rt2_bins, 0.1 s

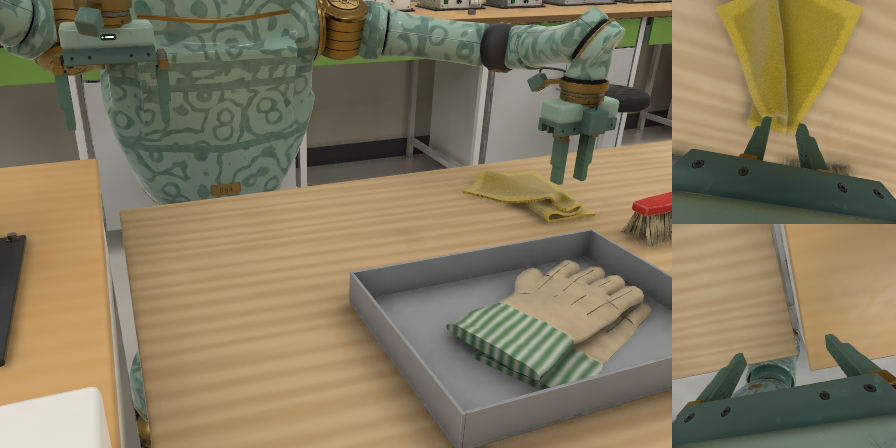R 422 -181 186, 0 0 -100, 0 -100 0, 110. L 544 486 64, 1 1 -100, -1 100 1, 35. Camera 1294 -195 412, -85 32 -42, 35 94 1

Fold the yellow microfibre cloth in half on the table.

0 128 128 128 128 128 128 0 114 118 131 128 128 137 174
